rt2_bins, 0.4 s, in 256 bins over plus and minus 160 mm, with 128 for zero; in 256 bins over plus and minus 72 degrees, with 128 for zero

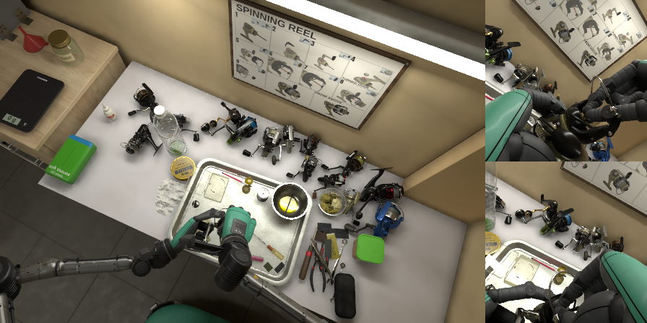R 520 12 218, 0 26 -97, 100 1 0, 0, tips 16 42 123, 17 51 123, 7 45 62, -11 43 56, -22 42 51. L 497 15 173, 20 -98 -5, -98 -20 -1, 81, tips 15 2 125, 23 -94 125, 5 -95 125, -10 -43 55, -22 -42 51. Base. Camera 399 -78 1039, 34 12 -93, 35 -94 0

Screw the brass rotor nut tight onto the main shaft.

0 128 128 128 128 128 127 255 126 123 129 128 132 129 128 128 128 129 127 128 128 128 128 128 128 128 128 128 128 78 128 128 128 128 128 128 128 128 128 128 128 128 128 128 128 128 128 128
